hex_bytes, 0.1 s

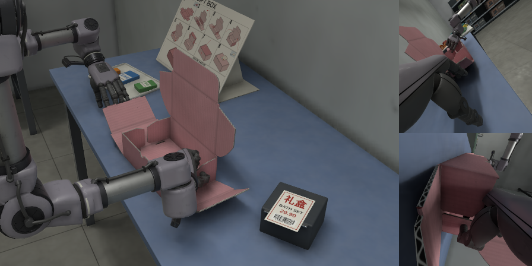R 6 749 983, 63 42 65, -65 -16 74, 0, tips 18 34 111, 21 47 108, 5 46 63, -12 43 56, -28 40 51. L -290 746 1303, 15 96 -23, -53 28 81, 94, tips 15 7 124, 25 -99 126, 5 -104 125, -16 -104 122, -39 -101 104. Base. Camera 802, 0 54 84, 100 0 0

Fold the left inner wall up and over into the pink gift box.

800800800800800800FFF80080080080080080080080080080080080080080080081171C7E88527F77EF2148007EA7FC800800800800823805802819801800800800800800800
